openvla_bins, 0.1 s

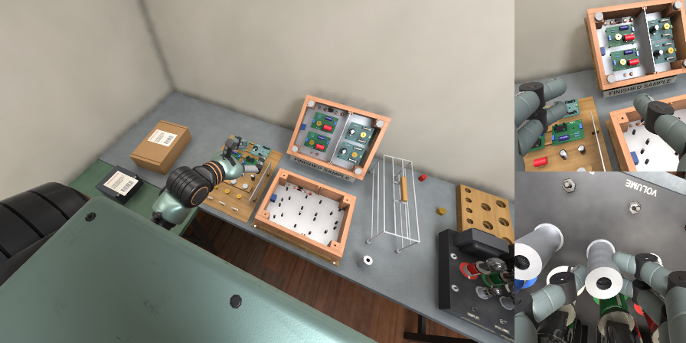R 746 362 589, -4 56 83, -99 -10 2, 18, tips 0 -17 144, 12 18 145, -12 17 146. L -15 -59 629, 57 -39 72, 76 59 -28, 59, tips 0 39 146, 12 -37 147, -12 -37 147. Base. Camera 1609, 0 -56 -83

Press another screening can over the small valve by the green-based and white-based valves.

128 131 131 128 128 128 6 128 128 128 128 128 128 128 128 128 127 128 128 128 128 128 120 128 128 128 128 128 128 128 128 128 128 128 128
